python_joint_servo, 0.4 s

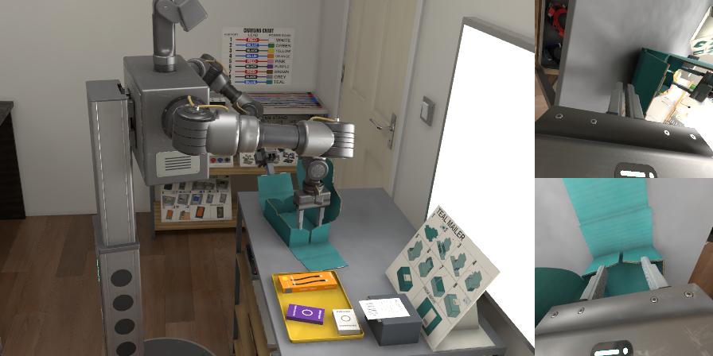R joints 85 9 -113 90 -66 -5 79, 492 -84 881, 0 0 -100, -100 -4 0, 59. L joints 76 53 -115 90 -24 27 -47, 493 269 877, 3 -71 -71, 3 -71 71, 7. Torso joints 820. Base. Camera -245 -1581 1821, 33 84 -43, 94 -34 5
right.servo_j([1.482, 0.163, -1.968, 1.578, -1.156, -0.091, 1.375])
right.gripper.move(0.059)
left.servo_j([1.326, 0.929, -2.015, 1.571, -0.420, 0.463, -0.818])
left.gripper.move(0.007)
torso.move(0.820)
base.move(0.000, 0.000, 0.000)

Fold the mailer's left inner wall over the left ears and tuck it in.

right.servo_j([1.465, 0.158, -1.978, 1.545, -1.142, -0.088, 1.350])
right.gripper.move(0.060)
left.servo_j([1.325, 0.916, -2.014, 1.548, -0.423, 0.476, -0.816])
left.gripper.move(0.008)
